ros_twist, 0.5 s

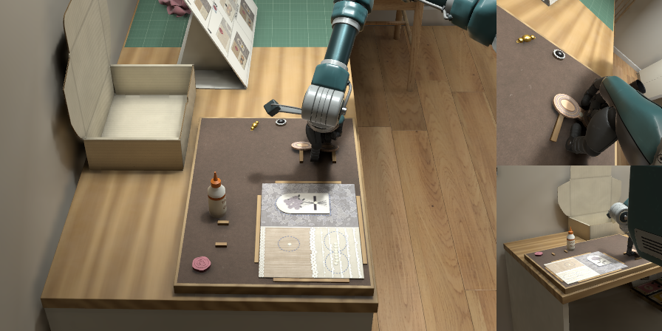R 431 -244 797, 0 0 -100, -11 -99 0, 20, tips 17 23 106, 17 72 107, 6 43 74, -10 40 66, -21 39 60. Base. Camera 507 1067 1833, 4 -77 -63, -100 -3 -3

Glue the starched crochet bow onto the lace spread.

twist: {linear: {x: 0.000, y: -0.001, z: 0.014}, angular: {x: 0.00, y: 0.00, z: 0.00}}
gripper: {position: 0.014}
thumb: {thumb_x: 0.000, thumb_y: 0.010, thumb_z: 0.000}
index: {index_x: 0.000, index_y: -0.010, index_z: 0.001}
middle: {middle_x: 0.000, middle_y: 0.000, middle_z: 0.000}
ring: {ring_x: 0.000, ring_y: 0.000, ring_z: 0.000}
little: {little_x: 0.000, little_y: 0.000, little_z: 0.000}
cmd_vel: {linear: {x: 0.000, y: 0.000}, angular: {z: 0.000}}
